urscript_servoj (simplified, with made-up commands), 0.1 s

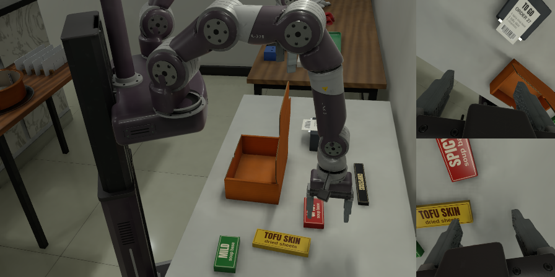R joints 31 52 26 91 0 10 -94, 386 -380 914, 0 0 -100, 89 -45 1, 78. L joints -3 30 18 94 0 37 3, 478 165 1100, 0 0 -100, 0 -100 0, 94. Torso joints 881. Base. Camera -18 -1100 1666, 13 83 -53, 97 -21 -8
right: servoj([0.5329, 0.9161, 0.4512, 1.5855, -0.0011, 0.1798, -1.6390])
right: rq_move(43)
left: servoj([-0.0564, 0.5320, 0.3221, 1.6341, 0.0005, 0.6524, 0.0559])
left: rq_move(0)
set_torso([0.881])
set_base([0.000, 0.000, 0.0000])

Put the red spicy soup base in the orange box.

right: servoj([0.5344, 0.9122, 0.4534, 1.5901, 0.0030, 0.1752, -1.6444])
left: servoj([-0.0565, 0.5265, 0.3239, 1.6403, 0.0000, 0.6487, 0.0565])
set_base([0.028, 0.001, 0.0224])
